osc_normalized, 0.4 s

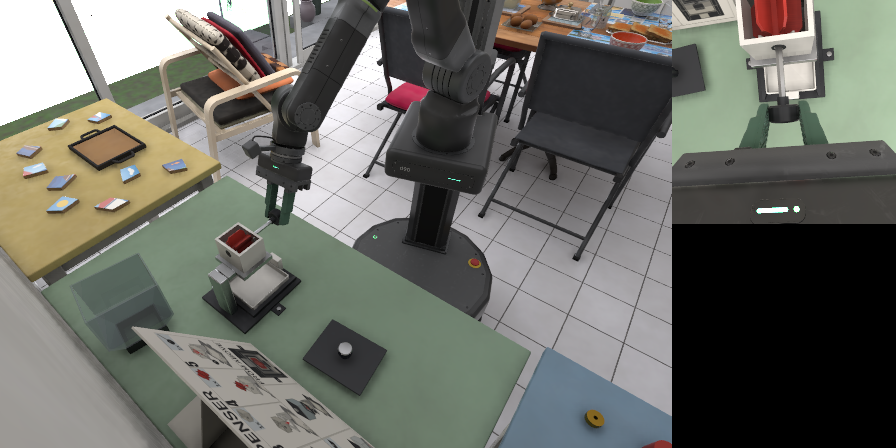R 505 -268 154, 43 -6 -90, -30 -95 -8, 32. Camera 1022 73 724, -66 -27 -70, -36 93 -1

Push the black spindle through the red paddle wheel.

[0.131, -0.045, 0.001, 0.044, -0.015, 0.001, 0.58]
